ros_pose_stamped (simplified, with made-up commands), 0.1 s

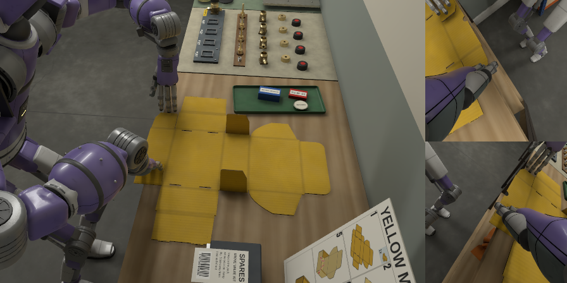R 373 -159 29, 0 -30 -95, 3 95 -30, 30, tips 55 104 74, 27 144 97, 4 154 101, -18 145 97. L 374 283 57, -2 58 -81, -3 81 58, 27, tips 55 -104 75, 27 -143 96, 3 -148 109, -18 -145 97. Base. Camera 604 -723 813, -5 70 -71, 100 9 1
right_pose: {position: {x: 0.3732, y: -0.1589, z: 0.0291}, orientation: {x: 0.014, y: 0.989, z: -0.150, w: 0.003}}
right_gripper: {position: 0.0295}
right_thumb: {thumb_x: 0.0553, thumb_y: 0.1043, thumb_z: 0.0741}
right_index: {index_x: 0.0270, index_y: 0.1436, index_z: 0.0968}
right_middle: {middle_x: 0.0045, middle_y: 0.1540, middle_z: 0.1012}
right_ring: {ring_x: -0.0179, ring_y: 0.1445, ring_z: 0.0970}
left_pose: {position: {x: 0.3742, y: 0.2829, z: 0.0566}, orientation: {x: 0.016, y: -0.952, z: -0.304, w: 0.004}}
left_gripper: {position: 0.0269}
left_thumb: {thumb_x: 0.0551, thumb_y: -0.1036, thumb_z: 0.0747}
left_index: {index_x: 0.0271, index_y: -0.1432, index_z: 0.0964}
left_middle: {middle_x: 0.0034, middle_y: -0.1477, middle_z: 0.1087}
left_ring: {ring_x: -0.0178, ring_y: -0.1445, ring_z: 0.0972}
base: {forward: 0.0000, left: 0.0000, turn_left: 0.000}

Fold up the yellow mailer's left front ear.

right_pose: {position: {x: 0.3726, y: -0.1644, z: 0.0223}, orientation: {x: 0.014, y: 0.983, z: -0.181, w: -0.003}}
right_gripper: {position: 0.0150}
right_thumb: {thumb_x: 0.0552, thumb_y: 0.1044, thumb_z: 0.0740}
right_index: {index_x: 0.0271, index_y: 0.1431, index_z: 0.0972}
right_middle: {middle_x: 0.0033, middle_y: 0.1384, middle_z: 0.1157}
left_pose: {position: {x: 0.3740, y: 0.2825, z: 0.0607}, orientation: {x: 0.015, y: -0.966, z: -0.258, w: 0.007}}
left_gripper: {position: 0.0317}
left_index: {index_x: 0.0268, index_y: -0.1435, index_z: 0.0968}
left_middle: {middle_x: 0.0044, middle_y: -0.1587, middle_z: 0.0947}
left_ring: {ring_x: -0.0176, ring_y: -0.1443, ring_z: 0.0978}
base: {forward: -0.0001, left: 0.0000, turn_left: 0.000}
